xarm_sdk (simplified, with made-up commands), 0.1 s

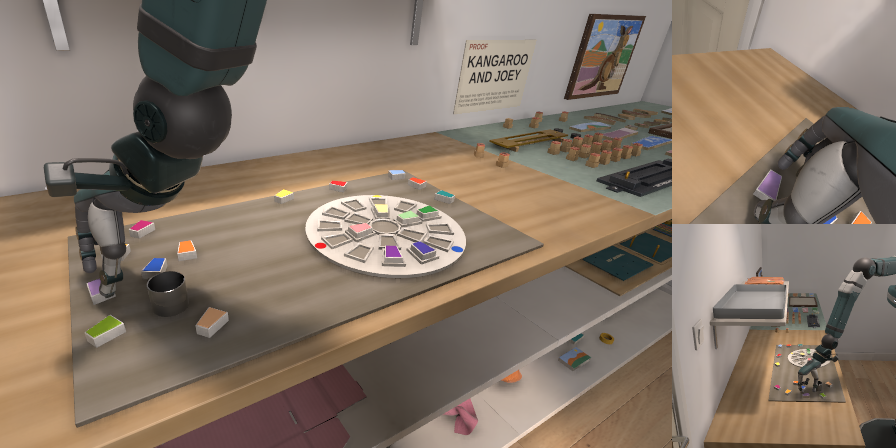R 587 381 41, -4 27 -96, 97 24 3, 24, tips 15 20 125, 15 74 126, 7 44 74. Base. Camera 134 352 318, 74 -46 -48, -51 -86 4
arm.set_servo_cartesian([587.1, 380.9, 41.1, 178.4, -16.0, 104.3])
arm.set_gripper_position(215)
arm.move_thumb(14.6, 19.8, 124.5)
arm.move_index(14.9, 74.1, 125.7)
arm.move_middle(6.7, 43.9, 73.9)
base.move(0.0, 0.0, 0.0)

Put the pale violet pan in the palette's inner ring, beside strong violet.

arm.set_servo_cartesian([594.9, 383.5, 31.9, 178.4, -15.9, 104.2])
arm.move_thumb(14.7, 19.5, 124.6)
arm.move_index(14.9, 74.6, 125.7)
arm.move_middle(6.7, 43.9, 74.0)
base.move(-0.2, 0.0, 0.0)
